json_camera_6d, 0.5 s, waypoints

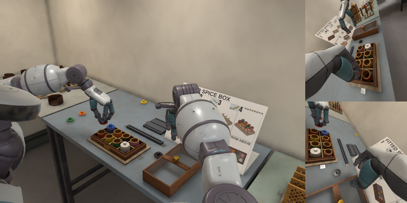R 86 128 1048, 0 90 44, -7 -43 90, 52, tips 21 22 154, 34 94 155, 9 94 155. L -248 86 1201, 0 90 44, -98 -9 18, 0, tips 22 -47 153, 30 -62 154, 6 -70 155. Base. Camera 1511, 1 -90 -43
{"right": {"position": [0.086, 0.128, 1.048], "rotation": [-0.997, 0.027, -0.067, -0.072, -0.435, 0.898], "gripper": 0.052, "thumb": [0.021, 0.022, 0.154], "index": [0.034, 0.094, 0.155], "middle": [0.009, 0.094, 0.155]}, "left": {"position": [-0.248, 0.086, 1.201], "rotation": [-0.199, 0.431, -0.880, -0.980, -0.090, 0.177], "gripper": 0.000, "thumb": [0.022, -0.047, 0.153], "index": [0.030, -0.062, 0.154], "middle": [0.006, -0.070, 0.155]}, "base": [0.000, 0.000, 0.000]}

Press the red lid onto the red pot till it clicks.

{"right": {"position": [0.086, 0.130, 1.049], "rotation": [-0.997, 0.027, -0.067, -0.072, -0.434, 0.898], "gripper": 0.052, "thumb": [0.022, 0.022, 0.154], "index": [0.034, 0.094, 0.155], "middle": [0.009, 0.094, 0.155]}, "left": {"position": [-0.257, 0.104, 1.185], "rotation": [-0.197, 0.423, -0.884, -0.980, -0.090, 0.175], "gripper": 0.000, "thumb": [0.023, -0.059, 0.149], "index": [0.029, -0.058, 0.153], "middle": [0.007, -0.062, 0.151]}, "base": [0.000, 0.000, 0.000]}
